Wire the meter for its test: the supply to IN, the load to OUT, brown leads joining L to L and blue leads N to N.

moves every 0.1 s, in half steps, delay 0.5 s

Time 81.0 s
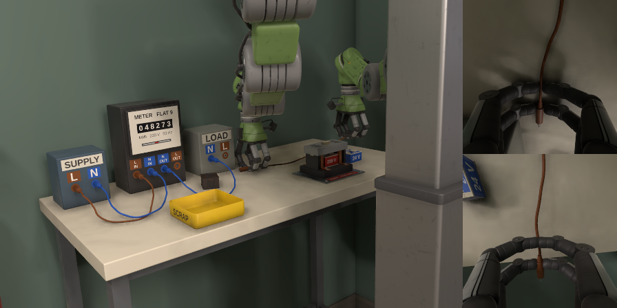C513 R596581627501600500452501588000t519494629i518503629m482511629r482489628e599527550 L512590582499600500551501414001t518509630i518492631m482486630r482514630e516525504

L501494494t500478480i500532468m500531474r500469474
L499482496498502501500t500479482i500531471m500530475r500470476
L500470497m500530476
L499464496500500500500t500480484i500529473
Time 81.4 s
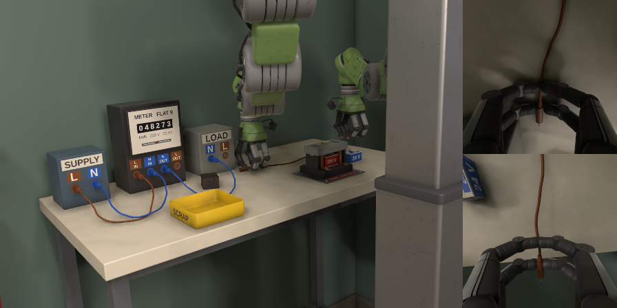C513 R596581627501600500452500588000t519494629i518503629m482511629r482489628e599527550 L512590582499600501551501414000t518508632i518493632m482486631r482514630e516525504

L499462496
L498466497
L500478497i500530473
L500488497
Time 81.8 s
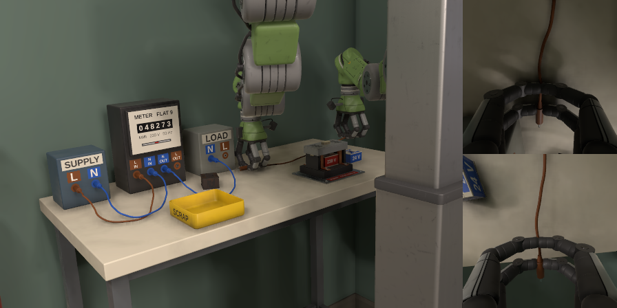C513 R596581627501600500452501588000t519494629i518503629m482511629r482489628e599527550 L512588582499600500550500413000t519506629i518496629m482489629r482511629e517525504

hold
hold
hold
hold
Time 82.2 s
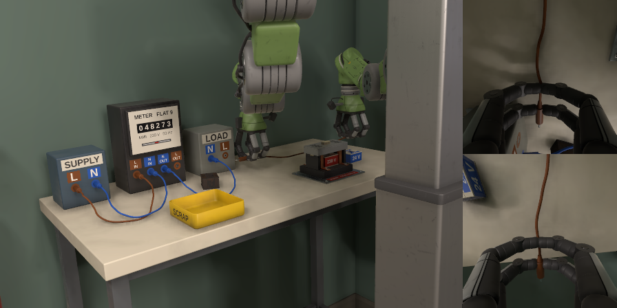C513 R596581627501600500452501588000t519494629i518503629m482511629r482489628e599527550 L512581582499600500550500414000t519506629i518496629m482489629r482511629e516523504

hold
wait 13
Li500530472
hold
R501490494 L501492492
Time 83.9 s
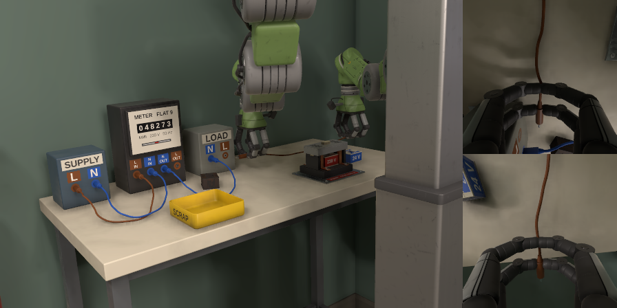C513 R596581627501600500452501588000t519494629i518503629m482511629r482489628e599527550 L512581582499600500550500414000t518506629i518496630m482489629r482511629e517523504

R501480492 L505482484
R499464483501498502500 L510464470
R497446470 L515446453500502500500
R486432458500494500500 L510434434499506498500
R468428444500490500500 L499428423497510500500
R445436431500486500500 L478436419496514498500
R423450423500482500500 L458452419494516499500
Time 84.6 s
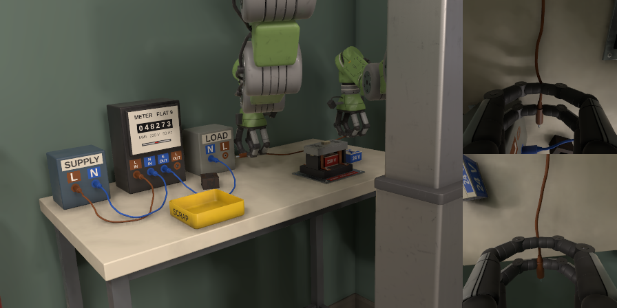C513 R596578626501600500452500588000t519494629i518503629m482511629r482489628e599526549 L513578580499600500550500414000t518506629i518496630m482489629r482511629e517525502

R409468421500478500500 L440468425493518498500
R400480418501476502500 L431480429492522499500
R397490420500474503500 L425490434493524500500
R394496420500472503500 L423496438493524500500
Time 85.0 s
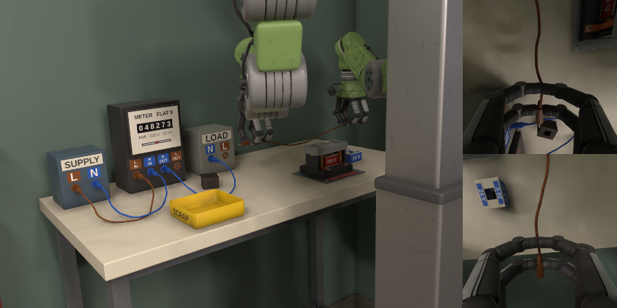C513 R592565617500600501447499585000t519494629i518503629m482511629r482489628e597523540 L514565567499600500546500411000t518506629i518496630m482489629r482511629e517525491

R394498420500470503500 L425498441493526500500
R392500421500466503500 L429500446492530499500
R395502424501460504500 L436502453490536500500
R396504426502452506500 L441504459490542500500
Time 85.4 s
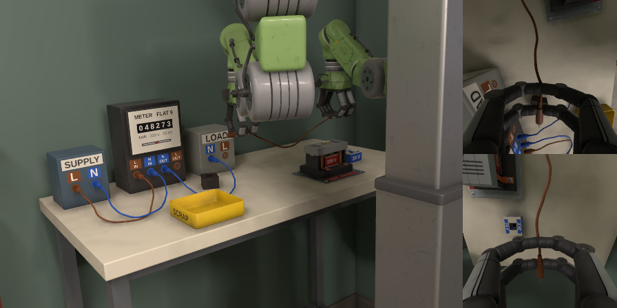C513 R573559601499600503435497576000t519494629i518503629m482511629r482489628e591524528 L501559552500600497532497405000t518506629i518496630m482489629r482511629e512521480

R397506428502444506500 L449506466490550503500
R399506431500436507500 L459506476488558504500
R403510438499428508500 L470510487488566507500
R406514446500420510500 L480514497486572508500
